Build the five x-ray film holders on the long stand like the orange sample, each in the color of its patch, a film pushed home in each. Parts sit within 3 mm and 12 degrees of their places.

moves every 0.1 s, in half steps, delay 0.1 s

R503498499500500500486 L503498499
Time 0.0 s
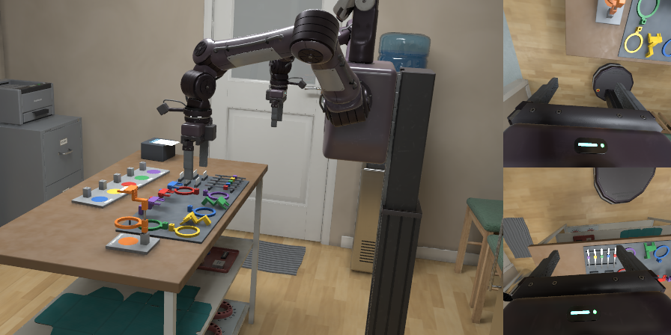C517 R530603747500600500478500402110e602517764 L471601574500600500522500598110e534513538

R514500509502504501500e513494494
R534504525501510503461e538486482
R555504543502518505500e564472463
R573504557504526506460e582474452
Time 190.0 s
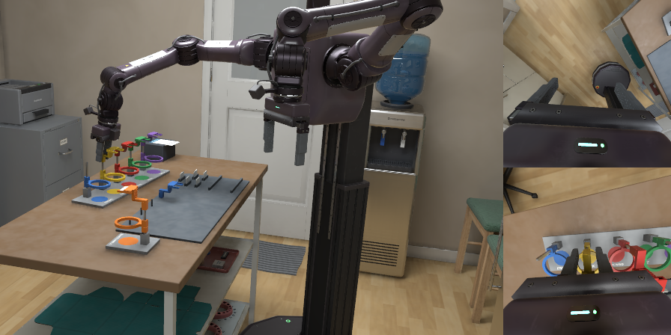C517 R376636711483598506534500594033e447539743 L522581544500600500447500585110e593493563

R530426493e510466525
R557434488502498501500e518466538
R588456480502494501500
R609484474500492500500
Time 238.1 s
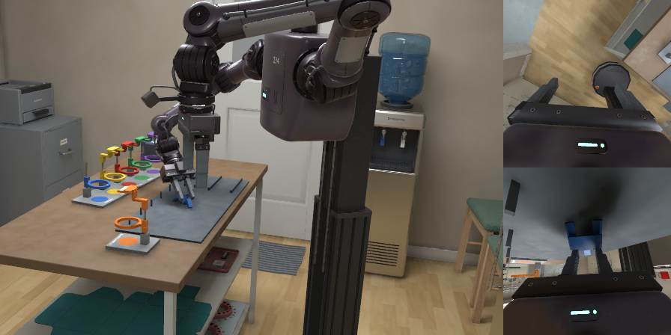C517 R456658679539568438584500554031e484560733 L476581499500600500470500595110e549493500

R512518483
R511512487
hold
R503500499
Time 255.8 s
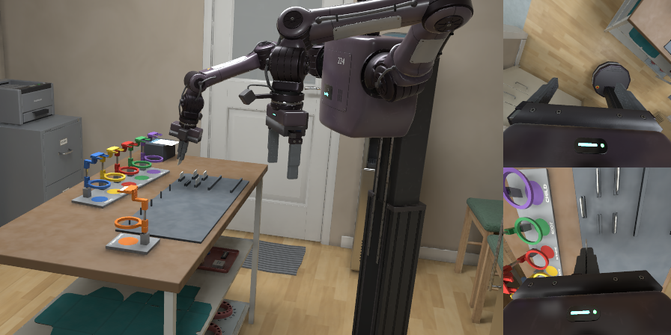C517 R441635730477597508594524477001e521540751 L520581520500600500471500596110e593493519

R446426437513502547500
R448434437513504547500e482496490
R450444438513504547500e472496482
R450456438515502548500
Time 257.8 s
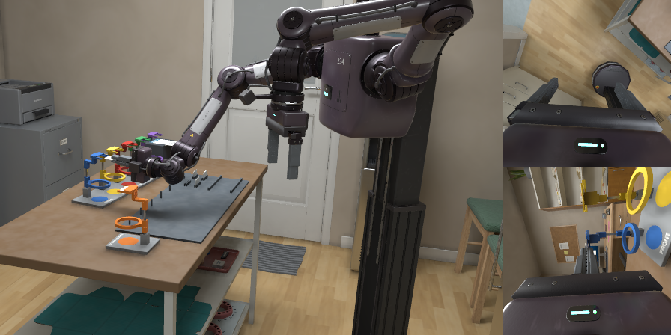C517 R393625680406494535495600502001e491559699 L520581520500600500471500596110e593493519

hold
hold
R501500504
hold
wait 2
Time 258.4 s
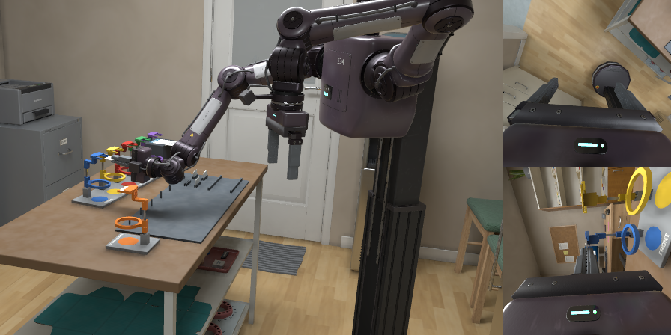C517 R393625680406495535495600502001e491559699 L520581519500600500471500596110e593493519

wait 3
R494496504497500497500
R487494508496500494500
R484494509
R487498508
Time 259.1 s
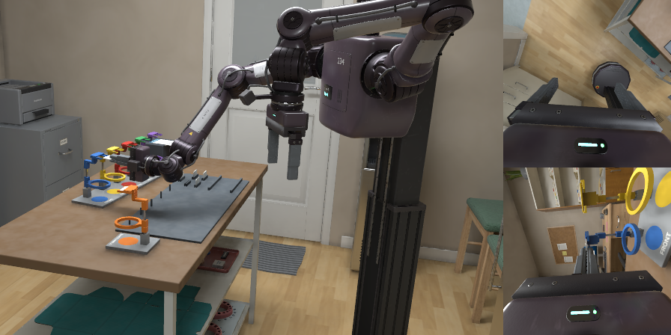C517 R391624681406497535497600501001e491559700 L520581519500600500471500596110e593493519

R487500506
R487498506498498499500
R489498507
R488498509500500500500
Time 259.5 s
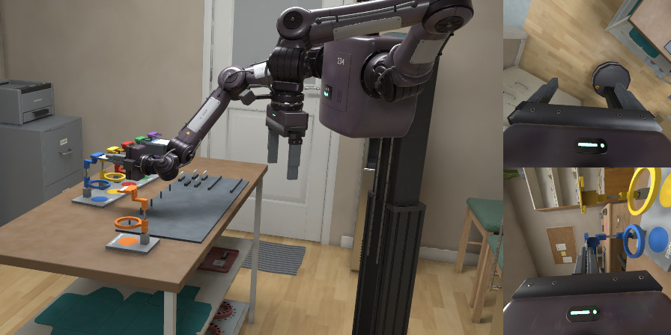C517 R387624682406498534498600500001e491560699 L520581519500600500471500596110e593493519

R487498508
R484498509
R484498509
R487496508499500502500
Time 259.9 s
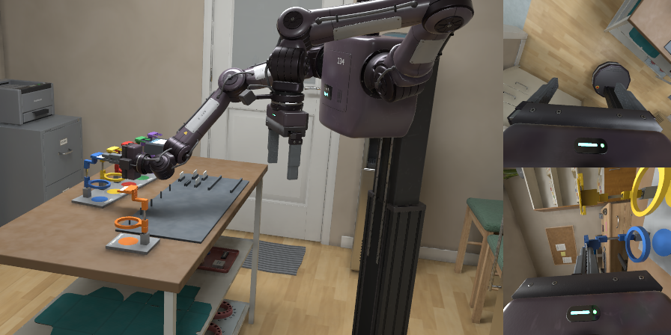C517 R384625684406498534498600500001e492562698 L520581519500600500471500596110e593493519

R494496504
hold
R502498501
hold
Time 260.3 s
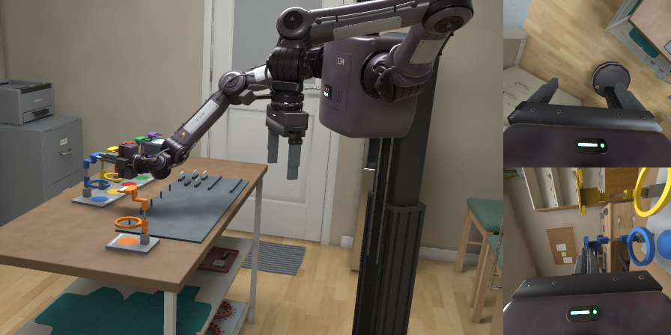C517 R381624685406498534497600500001e492563696 L520581519500600500471500596110e593493519

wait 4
R504496501
hold
hold
hold
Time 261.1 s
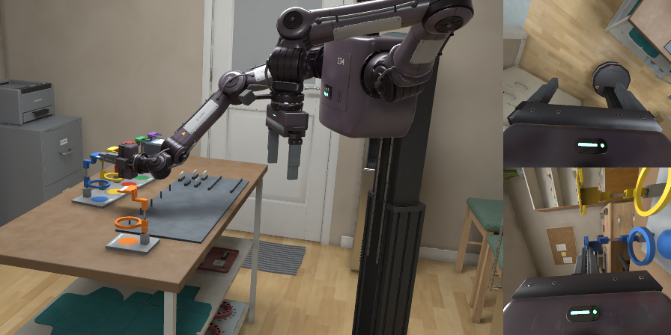C517 R381624685406498534497600500001e492563696 L520581519500600500471500596110e593493519

R506498502
R508498501500500500517
hold
R504498501
hold
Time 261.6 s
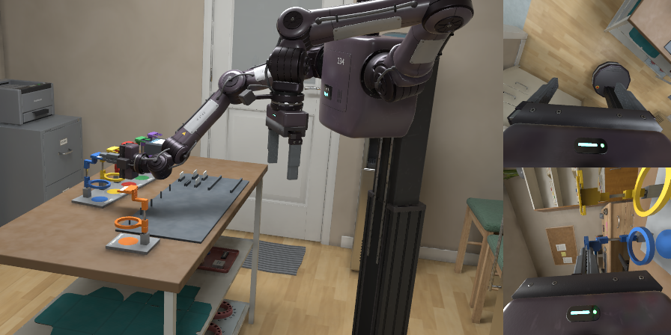C517 R382624684406498534498600500001e492563697 L520581519500600500471500596110e593493519

hold
hold
hold
hold
R530498492
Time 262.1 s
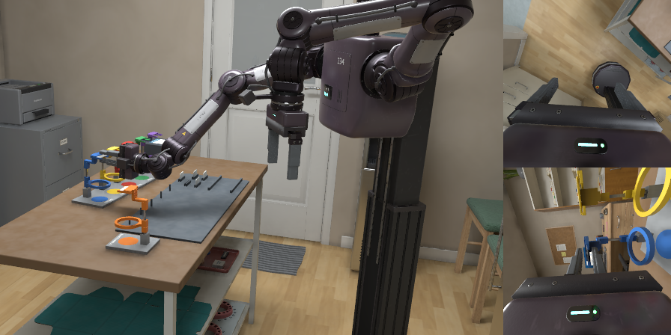C517 R382624684406498534497600500018e492563697 L520581519500600500471500596110e593493519

R555492483
R558460484
R553430495501500498500
R555436524496500482500
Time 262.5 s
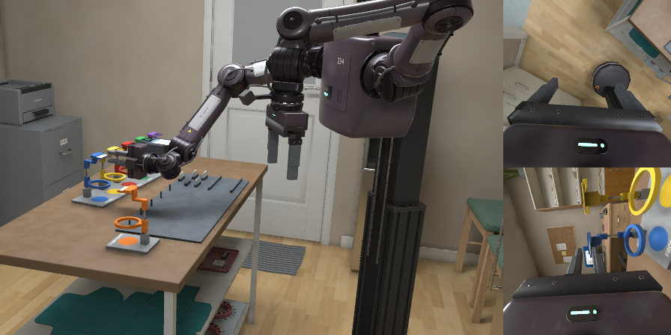C517 R391621681406498534498600500018e490556702 L520581519500600500471500596110e593493519

R563458550489498464500
R566474559485496457500e559452635
R566484561486496455500
R566488561487496453500
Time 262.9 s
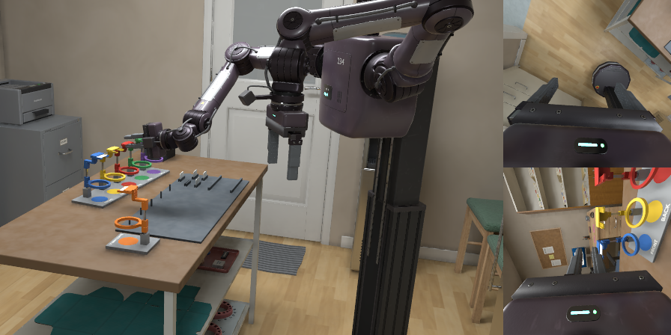C517 R404612690408522532521598494018e497541727 L520581520500600500472500596110e593493519

R565492563487496453500
R567500564485498452500
R569512562485498452500
R571522563486498450500
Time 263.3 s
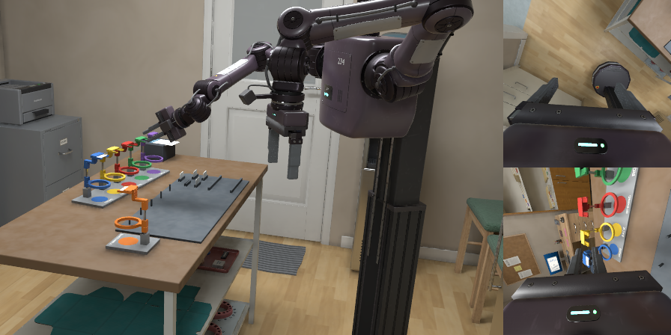C517 R419610703421556525554583485018e515541747 L520581520500600500471500596110e593493519

R572530561486498450500
R574538562487498453500
R574546562487498453500
R574554560486498450500
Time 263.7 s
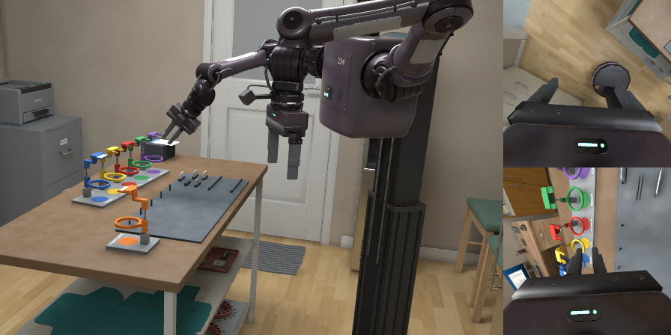C517 R434617716446582517580557479018e525539754 L520581520500600500471500596110e593493519

R575558558486498450500
R573560557487498453500
R570560554488498456500e485500495
R557564543489496464500
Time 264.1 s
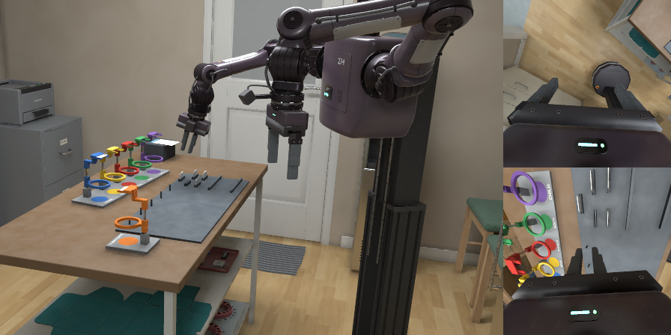C517 R450630729479598506595521477018e528539756 L520581520500600500471500596110e593493519

R538564530491498476500
R524558517496500486500
R509544503
R503524499
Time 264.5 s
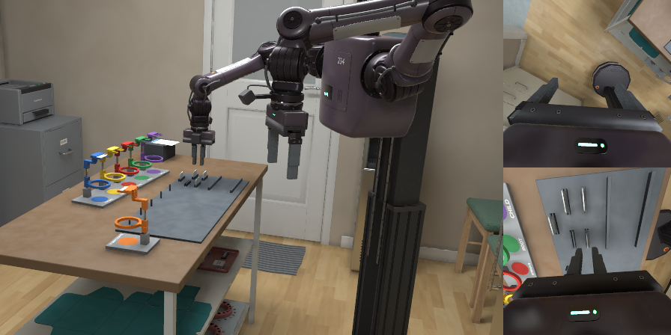C517 R459644736500600499597500477018e524541753 L520581520500600500471500596110e593493519

hold
hold
hold
hold
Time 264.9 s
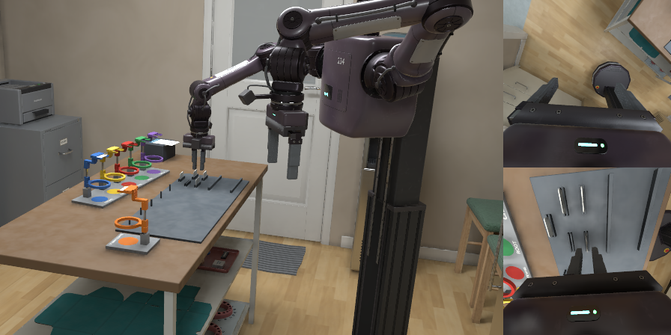C517 R459648736500600500597500478018e523542752 L520581520500600500471500596110e593493519

R501498498
R501498496
hold
hold
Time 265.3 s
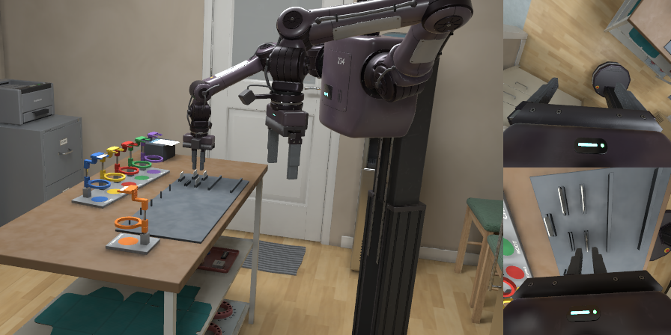C517 R459648736500600500597500477018e522542752 L520581520500600500471500596110e593493519

hold
R501518498
R501536498
R503536499
R502530501502500501500
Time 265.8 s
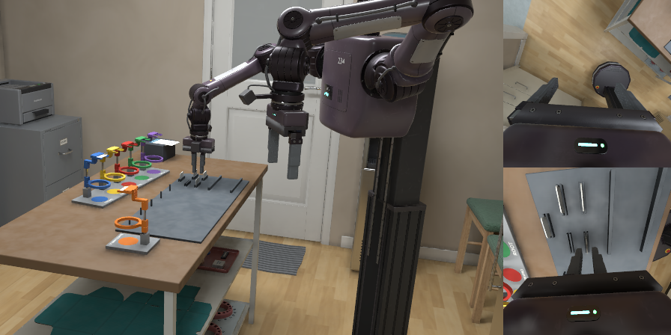C517 R459652736500600500597500478018e521543751 L520581520500600500471500596110e593493519

R500526500
R503522499
R503510499
hold
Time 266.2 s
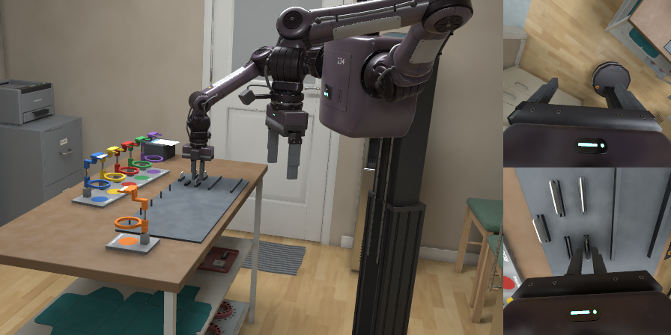C517 R459658736500600500597500477018e519546749 L520581520500600500471500596110e593493519

hold
R502498501500500500482
hold
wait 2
R503498499
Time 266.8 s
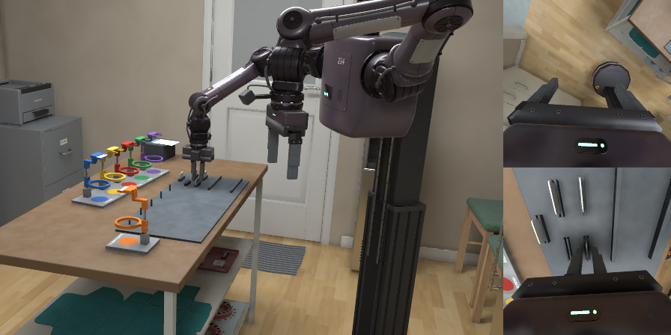C517 R459659736500600500597500477018e518546749 L520581520500600500471500596110e593493519

hold
hold
hold
R503472499
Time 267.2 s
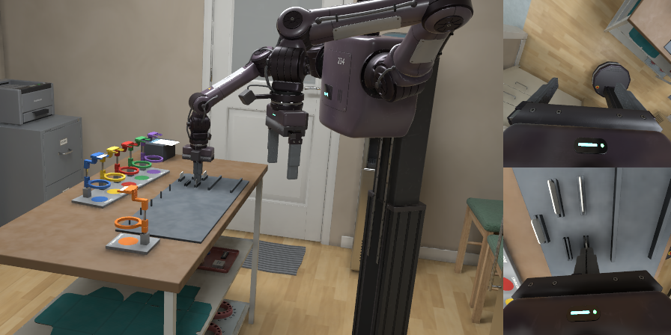C517 R459659736500600500597500478001e518546749 L520581520500600500471500596110e593493519

R501446498
R492426493501500509500
R480418485506502519500
R462416474510502531500
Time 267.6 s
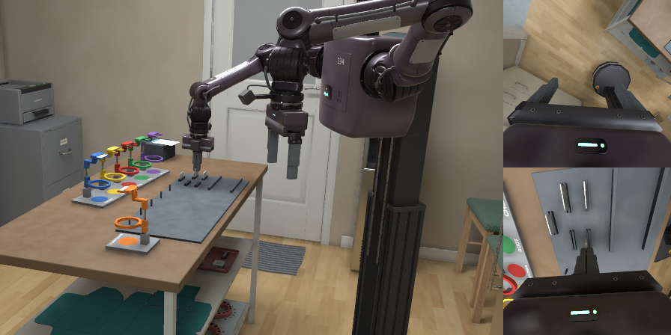C517 R457646735495600501597505477001e523542752 L520581520500600500471500596110e593493519

R451418466513502541500
R446420462514504545500
R444422461513504547500
R444426461513502547500
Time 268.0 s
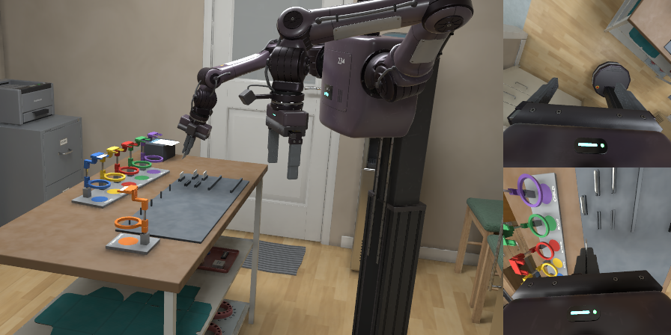C517 R446628727465593512590537477001e530539756 L520581520500600500471500596110e593493519

R446434462513502547500
R447446463513502547500
R447456463513502547500
R450468461515502548500e473506486
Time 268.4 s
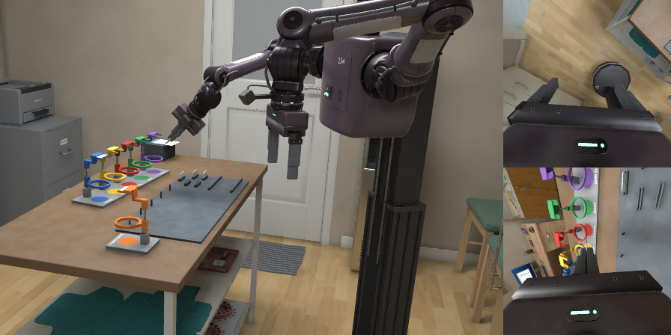C517 R433615719434572521570569481001e531539757 L520581520500600500471500596110e593493519

R450478461513502547500
R455490465513502543500
R464504470512502538500e446516466
R467506474511502536500e432512453
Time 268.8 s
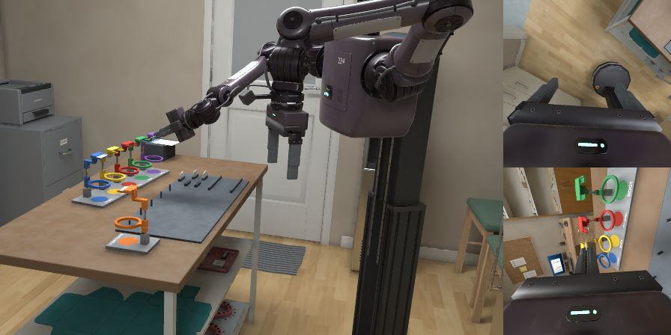C517 R422612710415545529543589488001e524541753 L520581520500600500471500596110e593493519

R465506473511502536500
R465510473510502537500
R461512472511502540500
R458514468511502540500e422560384
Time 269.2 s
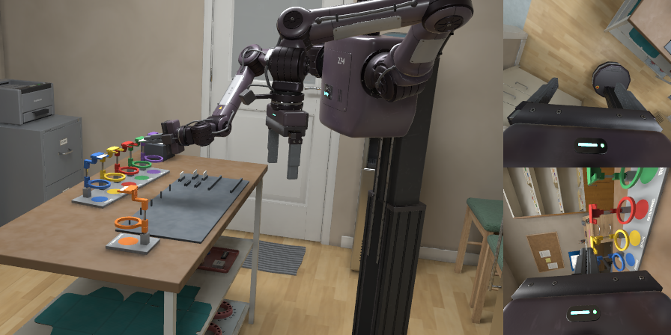C517 R414614705407518533517598496001e507544740 L520581520500600500471500596110e593493519

R459522473508502532500e460582408
R462534489505502521500e493586440
R466536505502500511500e509572467
R475534512e512550483
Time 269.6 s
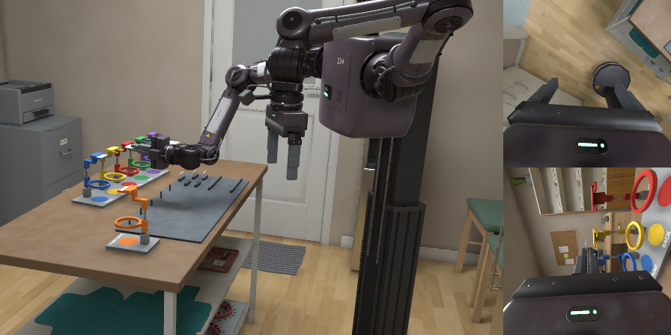C517 R404621700406496535496600502001e497559720 L520581519500600500471500596110e593493519

R483522511
R494508504
hold
hold
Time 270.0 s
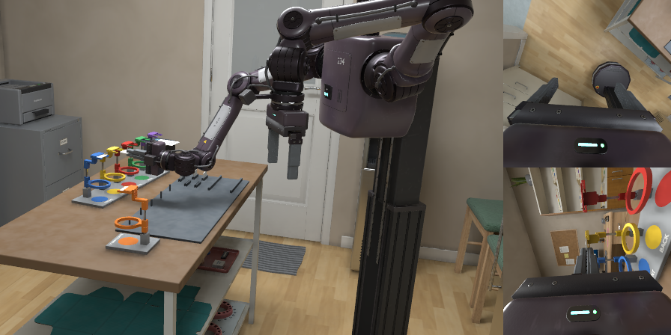C517 R401625702406495534495600502001e499566717 L520581520500600500471500596110e593493519

hold
hold
R503498503
hold
hold
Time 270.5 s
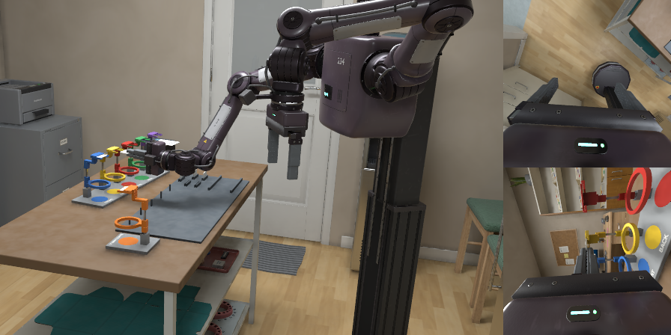C517 R401625702406495534496600502001e499566718 L520581520500600500471500596110e593493519

R504498501
hold
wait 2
R493498502499500497500
R484496503495500496500
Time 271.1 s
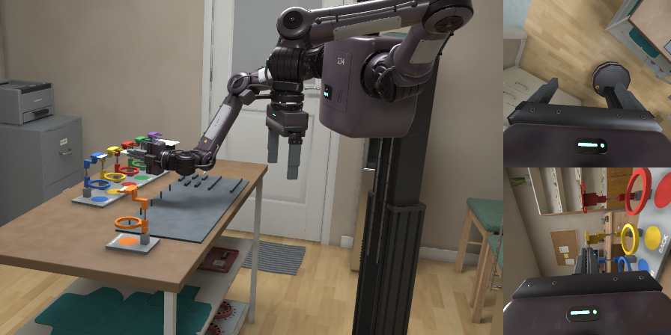C517 R401625702406496534496600502001e499566718 L520581520500600500471500596110e593493519

R483496505497500497500
R487498506
R489498507
R487498506
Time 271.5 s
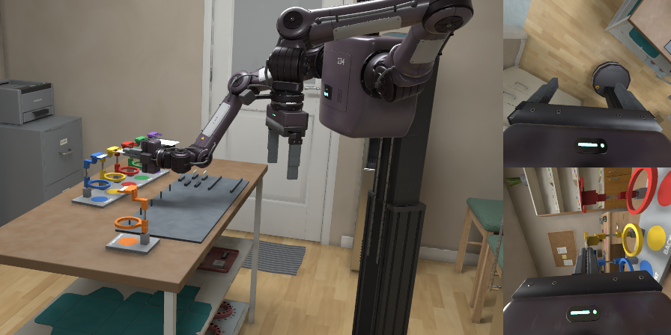C517 R397625703406498534498600500001e499566719 L520581520500600500471500596110e593493519

R488498504
R487498506
R485498505
R485498507
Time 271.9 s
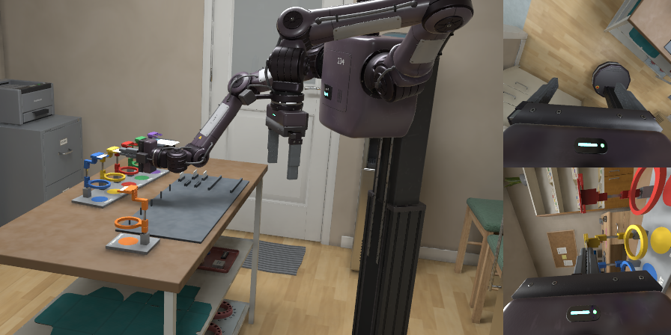C517 R393625704406498534498600500001e500567718 L520581520500600500471500596110e593493519

R485498507
R487496508
R494496504499500502500
R499498502
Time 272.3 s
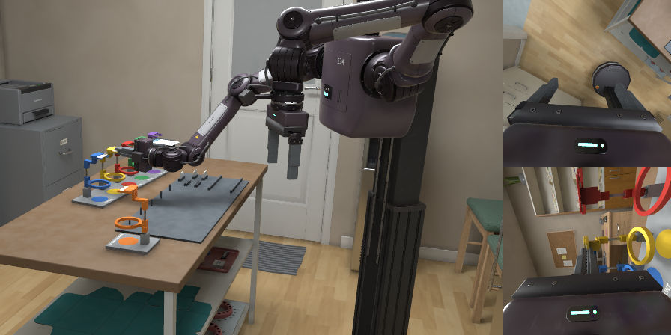C517 R389624706406498534498600500001e499568717 L520581520500600500471500596110e593493519

hold
hold
R503498499
hold
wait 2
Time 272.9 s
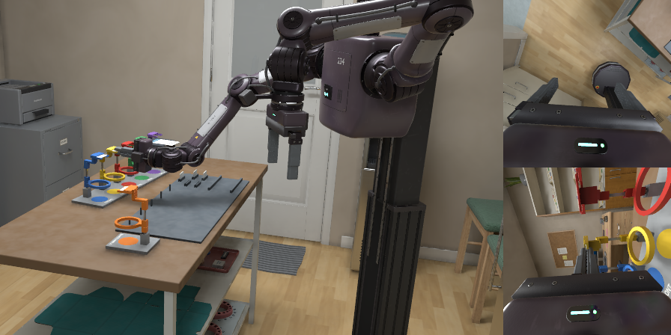C517 R389625706406497534497600500001e499568716 L520581520500600500471500596110e593493519

R504498499
R506498500500500500517
hold
hold
hold
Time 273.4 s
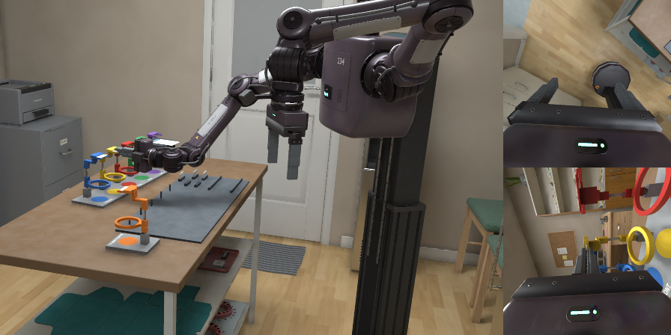C517 R390625706406497534497600500001e499568716 L520581520500600500471500596110e593493519

hold
hold
hold
hold
R529498491
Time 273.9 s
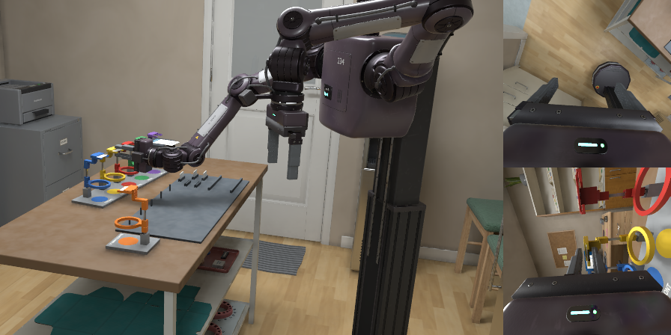C517 R390625706406497534497600500018e499568716 L520581520500600500471500596110e593493519

R553492481
R557460484502500501500
R551432494501500498500
R546440520496500482500
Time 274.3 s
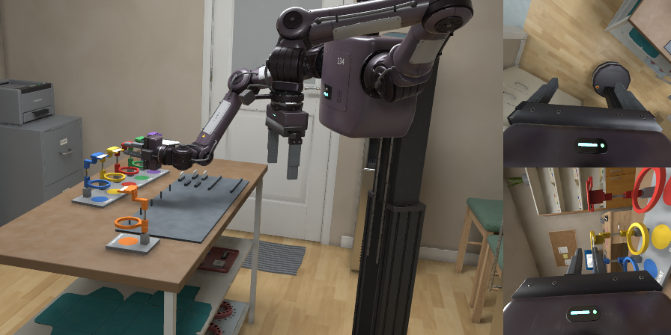C517 R399619702406498534498600500018e499564721 L520581520500600500471500596110e593493519

R544460543489498464500
R540472550487498459500
R535480546488496462500
R532488543488496462500
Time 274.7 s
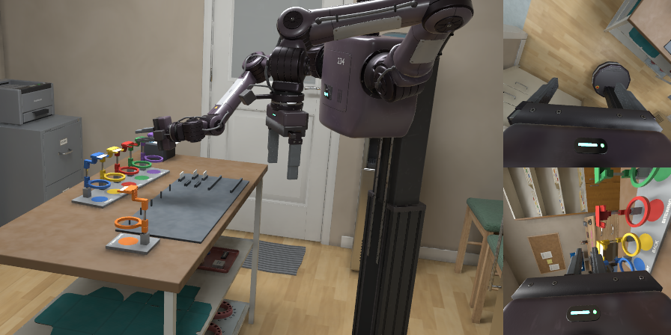C517 R408611711409524532523597493018e511551742 L520581520500600500471500596110e593493519

R532492543488496462500
R535498544489496460500
R540506550488498456500
R545514554487498451500
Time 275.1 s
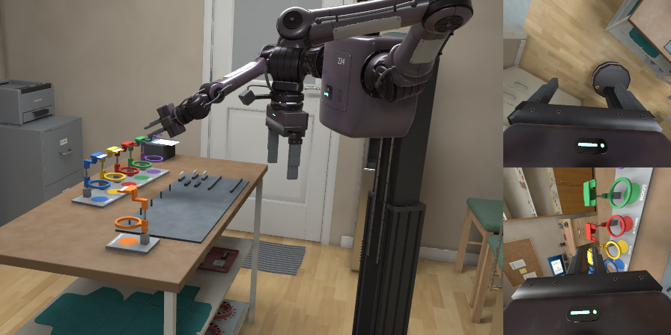C517 R415610720419553526551585485018e525543754 L520581520500600500471500596110e593493519

R546526556487498451500
R547534554487496451500
R547542553487496451500
R548546551487498453500
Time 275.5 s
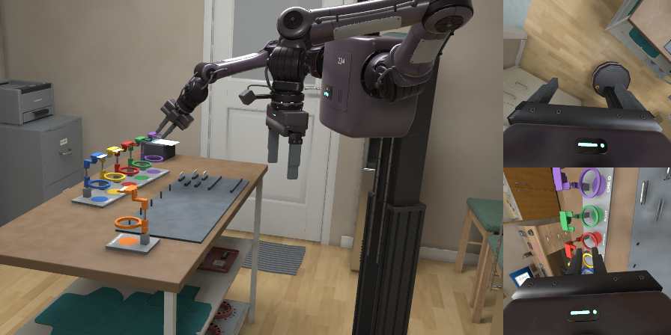C517 R425616733444581518578559480018e529540756 L520581520500600500471500596110e593493519

R548554551487498453500
R548560551487496453500
R548560551487496453500
R546562546488498456500
